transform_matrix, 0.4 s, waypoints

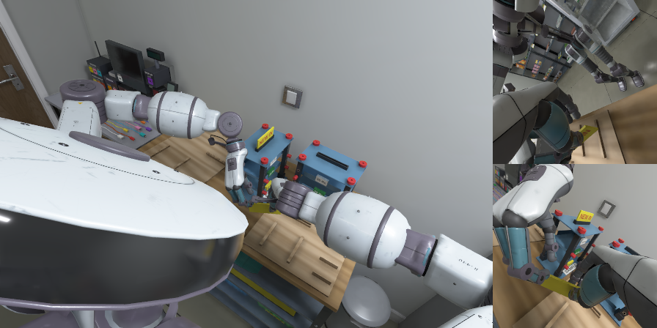R 564 147 168, 2 15 -99, 80 59 10, 0, tips 22 49 153, 33 69 155, 9 69 154. L 512 220 197, 33 -37 -87, 82 57 7, 28, tips 21 -34 153, 33 -82 155, 9 -82 154. Base. Camera 68 -180 890, 54 51 -67, 72 -69 5
right matrix: -0.598 0.801 0.019 0.564 0.794 0.589 0.149 0.147 0.108 0.104 -0.989 0.168; gripper: 0.000; thumb: 0.022 0.049 0.153; index: 0.033 0.069 0.155; middle: 0.009 0.069 0.154
left matrix: -0.474 0.816 0.331 0.512 0.731 0.574 -0.370 0.220 -0.492 0.067 -0.868 0.197; gripper: 0.028; thumb: 0.021 -0.034 0.153; index: 0.033 -0.082 0.155; middle: 0.009 -0.082 0.154
base: 0.000 0.000 0.000

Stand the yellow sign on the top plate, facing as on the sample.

right matrix: -0.598 0.801 0.019 0.564 0.794 0.589 0.149 0.147 0.109 0.104 -0.989 0.168; thumb: 0.024 0.072 0.144; index: 0.032 0.058 0.150; middle: 0.008 0.057 0.148
left matrix: -0.474 0.816 0.330 0.527 0.731 0.574 -0.370 0.202 -0.491 0.066 -0.869 0.158; thumb: 0.021 -0.034 0.154
